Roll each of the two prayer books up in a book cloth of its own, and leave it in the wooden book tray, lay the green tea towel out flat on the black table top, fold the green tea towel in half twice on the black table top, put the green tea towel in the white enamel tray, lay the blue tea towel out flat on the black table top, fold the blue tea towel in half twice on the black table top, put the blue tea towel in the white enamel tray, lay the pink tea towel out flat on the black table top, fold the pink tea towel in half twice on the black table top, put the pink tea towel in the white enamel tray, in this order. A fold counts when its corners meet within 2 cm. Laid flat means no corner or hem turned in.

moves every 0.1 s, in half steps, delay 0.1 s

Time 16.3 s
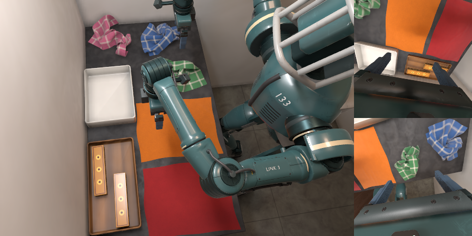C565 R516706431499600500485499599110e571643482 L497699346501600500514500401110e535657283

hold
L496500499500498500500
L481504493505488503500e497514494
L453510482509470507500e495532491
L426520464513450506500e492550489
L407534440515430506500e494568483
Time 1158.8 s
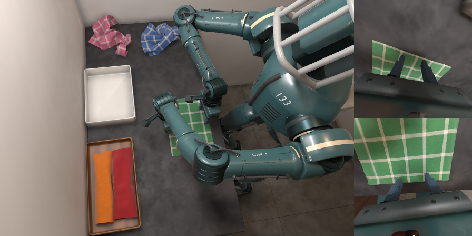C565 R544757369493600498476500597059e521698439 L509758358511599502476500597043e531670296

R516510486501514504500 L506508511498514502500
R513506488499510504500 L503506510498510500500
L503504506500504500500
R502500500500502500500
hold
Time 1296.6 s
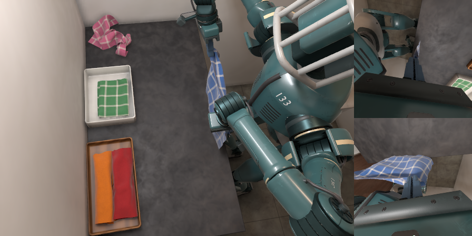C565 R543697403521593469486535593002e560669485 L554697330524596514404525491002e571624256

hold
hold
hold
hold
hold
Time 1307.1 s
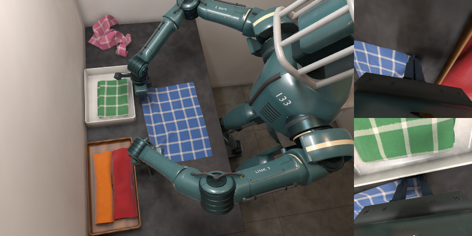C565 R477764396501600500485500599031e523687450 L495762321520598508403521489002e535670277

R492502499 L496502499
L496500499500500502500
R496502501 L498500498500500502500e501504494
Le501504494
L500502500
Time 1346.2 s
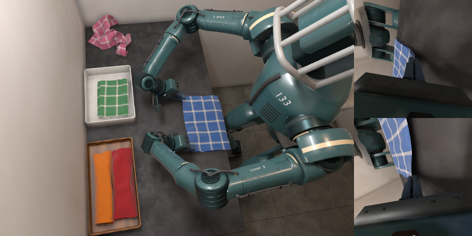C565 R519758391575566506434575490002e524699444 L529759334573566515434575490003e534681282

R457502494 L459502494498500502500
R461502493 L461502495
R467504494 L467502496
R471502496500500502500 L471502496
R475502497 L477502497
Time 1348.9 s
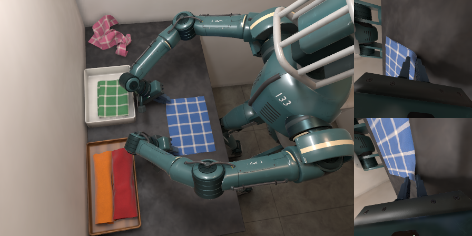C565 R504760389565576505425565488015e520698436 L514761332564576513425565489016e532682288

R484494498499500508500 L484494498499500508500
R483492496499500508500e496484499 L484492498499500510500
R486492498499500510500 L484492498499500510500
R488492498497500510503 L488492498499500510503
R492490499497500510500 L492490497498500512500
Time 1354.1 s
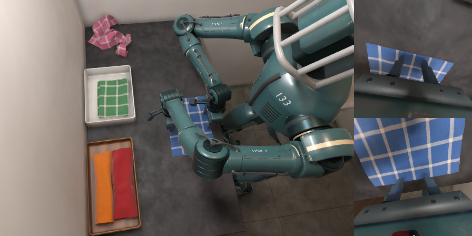C565 R547759366494600499484500599054e522702436 L511760360505600501484500599046e531669298

R500508500 L502508500
R500510500 L502510500
R502510500 L504510499
R502510500500502500497 L504510499
R500510500 L502510500
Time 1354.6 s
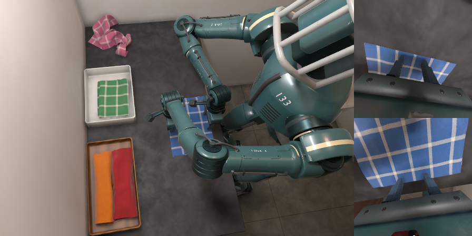C565 R547761366494600499485500599051e522704436 L511762360505600501484500599046e531670298

R500508500 L502510502
R500506502 L502508502
R500504500 L502506500
R500502500
hold
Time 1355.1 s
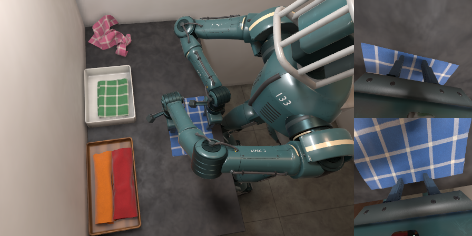C565 R547763366494600499485500599051e523704436 L512764360505600501484500599046e531671299

L500500500
hold
R500502500
R500504500 L500504500
R500504500 L500506500
R500504500 L500506500
R500506500 L500506500
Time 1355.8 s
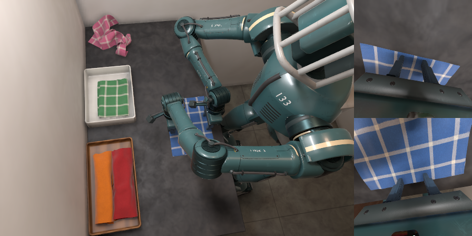C565 R547764366494600499485500599051e523705436 L512765360505600501484500599046e531672299

R500506500 L500508500
R500506500 L500508500500500500497
R498506500 L502508500
R498506500
hold
hold
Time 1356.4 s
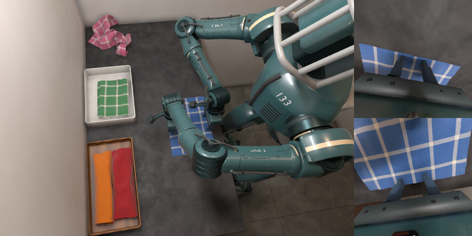C565 R547764366494600499485500599051e523705436 L512765361505600501484500599043e531672299

L502508500500500498497
hold
L502508500500500498497
hold
L500508498500500500496
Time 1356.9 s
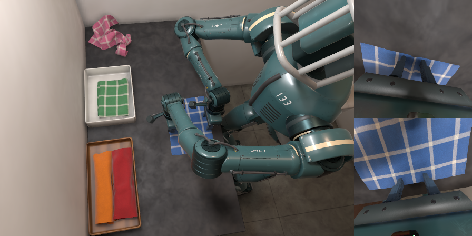C565 R547764366494600499485500599051e523705436 L512765361505600501484500599038e531672299

hold
hold
hold
L502506498500500498494
hold
L500508500
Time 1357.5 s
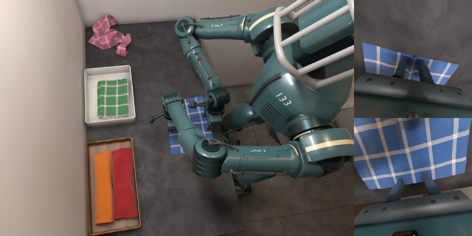C565 R547764366494600499485500599051e523705436 L512765361505600501484500599029e531672299

hold
L500508498500500500495
hold
hold
hold
L502508498500500500494
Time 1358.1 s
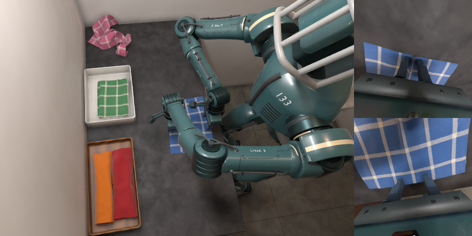C565 R547764366494600499485500599051e523705436 L512765361505600501484500599024e531672299

hold
hold
L500508500500500498500
L500508500500500498494
hold
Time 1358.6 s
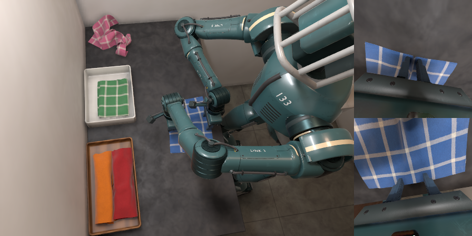C565 R547764366494600499485500599051e523705436 L512765361505600501484500599014e531672299

hold
hold
L502508498500500500495
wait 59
L502502500
L502498500
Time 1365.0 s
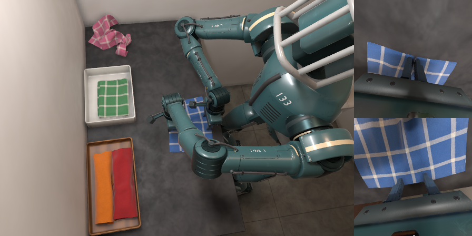C565 R547764366494600499485500599051e523705436 L512765360505600501484500599009e531672299

L500492500500500498495
L500486500
L502482500
L502480500
L502480500
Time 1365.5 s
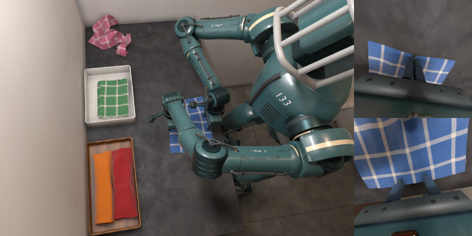C565 R547764366495600499485500599051e523705436 L513762360506600501485500599004e531670298

L502482500
L502482502
L500480502
L500482500
L500486500
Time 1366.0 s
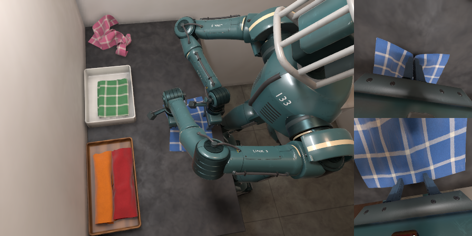C565 R547764366495600499485500599051e523705436 L513756361506600501485500599004e532666297

L500490500
L500492500
hold
L500498500
hold
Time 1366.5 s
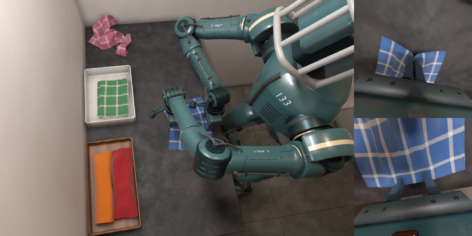C565 R547764366494600499485500599051e523705436 L513754361506600501485500599004e532665297

hold
R500506500500500502495
hold
hold
R500508502
R500508502500500500495
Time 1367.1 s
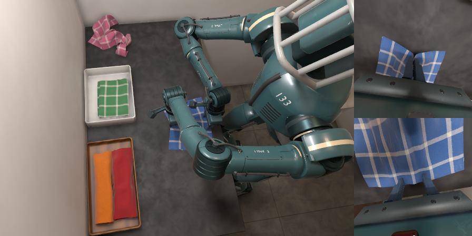C565 R547764366494600499485500599047e523705436 L513754361506600501485500599004e532665297

hold
R500506500
hold
R500506500500500500494
hold
R500508502
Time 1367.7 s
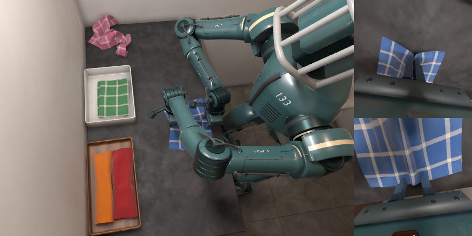C565 R547764366494600499485500599036e523705436 L513754361506600501485500599004e532665297

hold
R500506502502502500495
hold
R500506500500500500500
hold
R500508500500500500495
hold
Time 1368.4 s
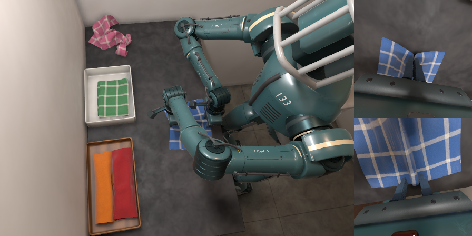C565 R547764366494600499485500599028e523705436 L513754361506600501485500599004e532665297

R500506502
hold
R500506502500500500494
hold
hold
R500508500
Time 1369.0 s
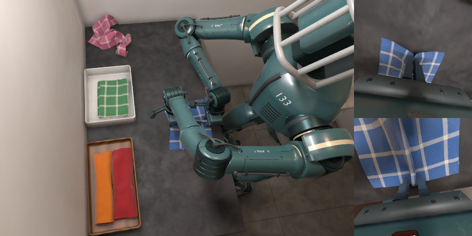C565 R547764366494600499485500599022e523705436 L513754361506600501485500599004e532665297

hold
hold
R500508502500500500495
R500506502
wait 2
R500508500502500500495
hold
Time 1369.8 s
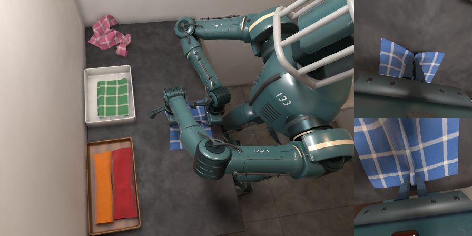C565 R547764366494600499485500599014e523705436 L513754361506600501485500599004e532665297

R500506500500500500496
hold
hold
hold
R498506502500500500497
hold
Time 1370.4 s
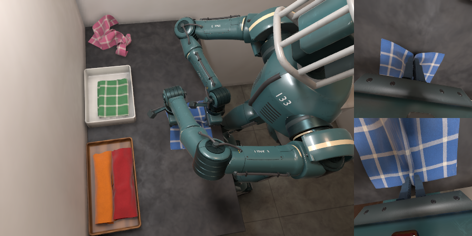C565 R547764366494600499485500599011e523705436 L513754361506600501485500599004e532665297

hold
R500504502
R500502502
hold
R500502500502500500495
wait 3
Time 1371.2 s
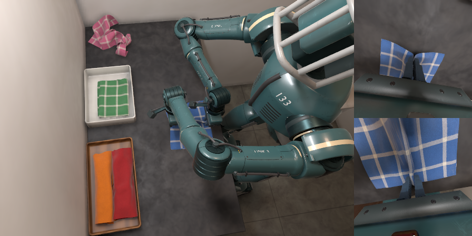C565 R547764366494600499485500599010e523705436 L513754361506600501485500599004e532665297

hold
hold
hold
R498504502
R498506502
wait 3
R500506500500500500510
R500506500500500500507
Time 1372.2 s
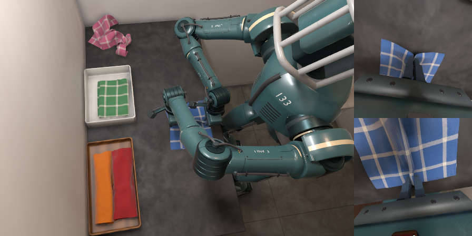C565 R547764366494600499485500599019e523705436 L513754361506600501485500599004e532665297

hold
hold
R500506502500500500508
hold
hold
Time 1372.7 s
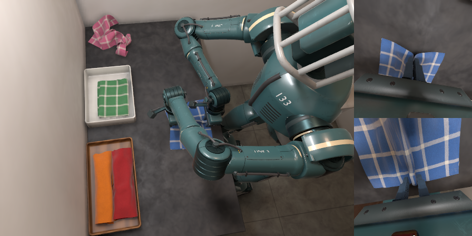C565 R547764366494600499485500599025e523705436 L513754361506600501485500599004e532665297

hold
R500506502500500500508
hold
hold
hold
R500506500502500500508
